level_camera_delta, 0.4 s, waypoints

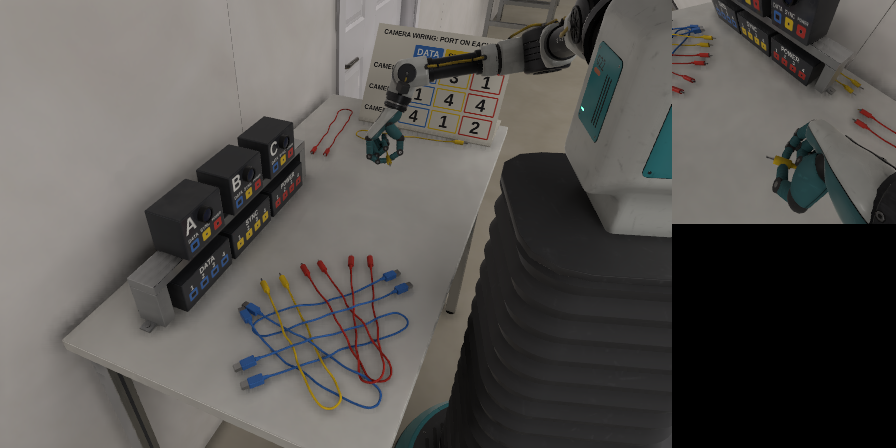R 140 659 1096, 32 86 -40, -94 34 -2, 1, tips 18 34 106, 19 57 108, 6 45 63, -10 43 56, -22 42 51. Base. Camera 722, 0 62 79, 100 -1 0

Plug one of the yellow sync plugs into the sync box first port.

R503493500515529483499t501505498i501495498m500500500r500500500l500500500 B500500500
